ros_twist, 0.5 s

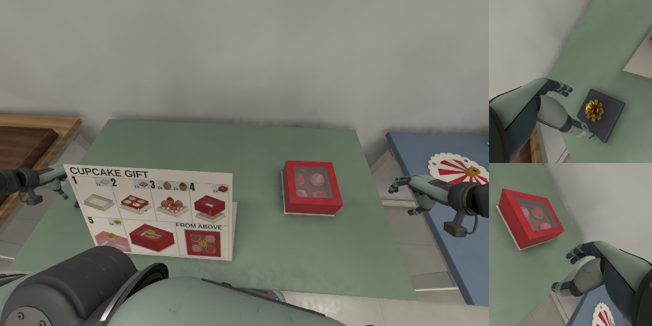R 425 -332 189, 0 0 -100, 87 49 0, 50, tips 12 8 104, 20 71 105, 5 71 105, -8 34 55. L 286 642 88, 1 0 -100, -100 1 -1, 76, tips 13 5 105, 20 -84 106, 5 -84 105, -8 -34 56. Base. Head 14 55. Camera 122 18 658, 56 14 -82, 24 -97 0

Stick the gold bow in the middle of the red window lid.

right_twist: {linear: {x: 0.000, y: 0.000, z: 0.000}, angular: {x: 0.00, y: 0.00, z: 0.00}}
right_gripper: {position: 0.051}
right_thumb: {thumb_x: 0.000, thumb_y: 0.000, thumb_z: 0.000}
right_index: {index_x: 0.000, index_y: 0.000, index_z: 0.000}
right_middle: {middle_x: 0.000, middle_y: 0.000, middle_z: 0.000}
right_ring: {ring_x: 0.000, ring_y: 0.000, ring_z: 0.000}
left_twist: {linear: {x: 0.004, y: -0.007, z: -0.061}, angular: {x: 0.00, y: 0.00, z: 0.00}}
left_gripper: {position: 0.054}
left_thumb: {thumb_x: 0.000, thumb_y: -0.024, thumb_z: 0.000}
left_index: {index_x: 0.000, index_y: 0.024, index_z: 0.000}
left_middle: {middle_x: 0.000, middle_y: 0.018, middle_z: -0.001}
left_ring: {ring_x: 0.000, ring_y: 0.000, ring_z: 0.000}
cmd_vel: {linear: {x: 0.000, y: 0.000}, angular: {z: 0.000}}
head: {pan: 0.00, tilt: 0.00}
